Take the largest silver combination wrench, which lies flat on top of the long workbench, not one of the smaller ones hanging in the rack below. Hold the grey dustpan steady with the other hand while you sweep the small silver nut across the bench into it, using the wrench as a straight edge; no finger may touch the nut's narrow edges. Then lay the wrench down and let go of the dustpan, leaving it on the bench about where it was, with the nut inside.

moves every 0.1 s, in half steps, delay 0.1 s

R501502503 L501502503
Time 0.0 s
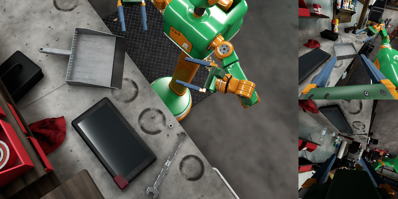C571 R501724397514534407594525523080e501731494 L543719353420538547538470588080e615740332

R495506502503498503500 L502506496501496498500
R485512505510496508500 L502512490500492496497
R474518505514494514500 L501520481499488493500
R465524505517492518496 L501524477499486493500
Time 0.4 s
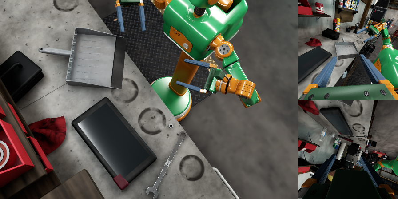C571 R499725397514539409592528526080e499731493 L543720351420540544534470589077e616740333

R458528507521490522500 L501528472498482490500
R453532509525488523500 L501534466499478487495
R451534508527488524500 L503538462499476487500
R450534510526488526496 L502540460499474487500
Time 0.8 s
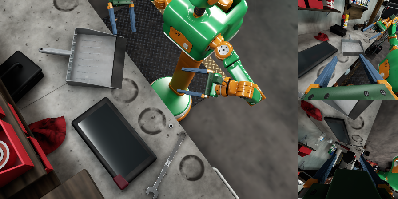C571 R490730398514554417585536538076e490734485 L543726344418546532519468593072e620739335

R450532510526490526500 L503540460498474484500
R450532512526490526500 L505540461498474484495
R448532511527488529500 L505538461497474486500
R446532510527488529496 L503538460497474486500
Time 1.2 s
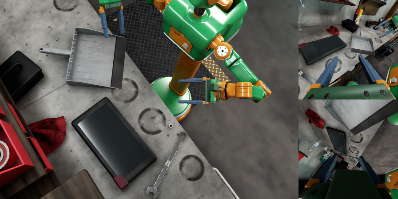C571 R479737400509570430574542552072e482735473 L543734336419556517498469595067e625737338

R446530510525488528500 L503540460500474485500
R446530510525490528500e494484474 L503540460500474485495
R445530512525490528500e495482476 L505540461498474484500
R447528513525488528496e495484476 L506538464497474486500
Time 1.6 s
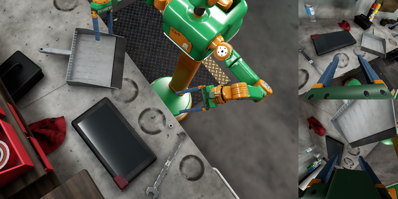C571 R467743401500583444561544566068e479733465 L543742327423564502478471593062e626737339

R447528513525488528500e495482474 L505538463497474486500
R445528512525488528500e499482482 L505538461497474486495
R443526511525488528500e499482482 L505540461498474484500
R442526510525488528496e499486482 L507540462500474485497
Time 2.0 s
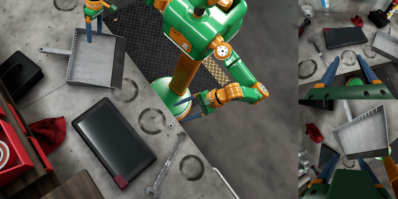C571 R455749403489591460546541579064e478730461 L544750318431571487458475588057e623739337

R443526511525488528500e500486485 L506538464500474485500
R443524511525488528500e501486487 L506538464497474486500
R443522511525488528500 L506538464497474486500
R443524513525488528496 L508538464498474484495
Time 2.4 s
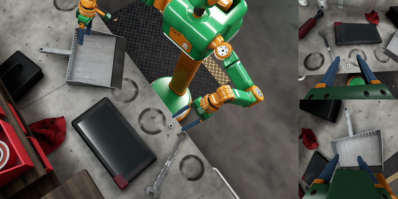C571 R443754405474594476532532589060e478727457 L544758310443578475441481578054e619741334

R443524511523488527500 L508536464498474484500
R442522510523488527500 L508538464497474486500
R442522510525488528500 L508538464497474486500
R444522509525488528497 L508536464499474487496
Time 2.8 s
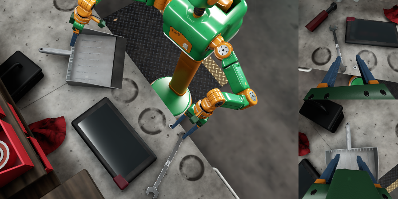C571 R431758406459591489519520596056e478728454 L545766302457583465426489566049e614744332

R447520508523488527500 L509532469499476487500
R451518508522488524500 L506528474498480488500
R458516508519490521500 L506524481498484490500
R465512507515492517500 L505520483499488491500
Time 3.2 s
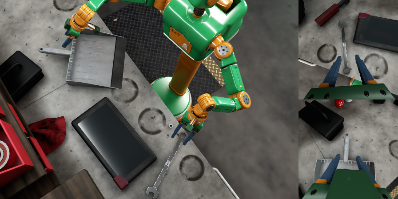C571 R419763408443582502508504600053e477730450 L546772295472586458415498552045e606746330

R479506504508494512500 L505512489498492495500
R492504503504498506500 L503506497499496497500
hold
hold
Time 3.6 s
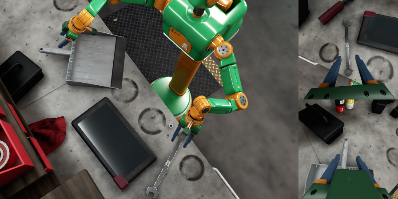C571 R416764408439579504506500600053e477730449 L547774293476587457413500549045e605746330

hold
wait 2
R503502503
R505502504 L503502503
hold
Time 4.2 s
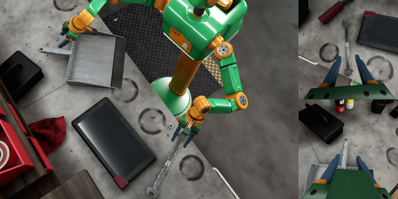C571 R416764408439579504506500600053e477730450 L547774293475587457413500549045e605746330

hold
R502502501 L502502501
R500504500 L501506498
R498514499 L495516487
R495528496 L487530473
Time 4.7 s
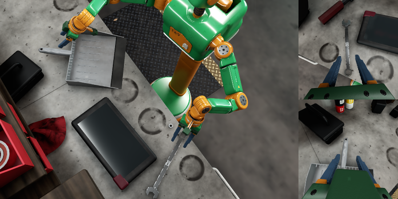C571 R416764408439579504506500600053e477731450 L547774293475587457413500549045e605747330

R488544493499502502500 L477550456500502500500
R483558489499504502500 L470564442500504500500
R479568487 L467572434500504500500
R480570490500502500500 L468572437497504501500
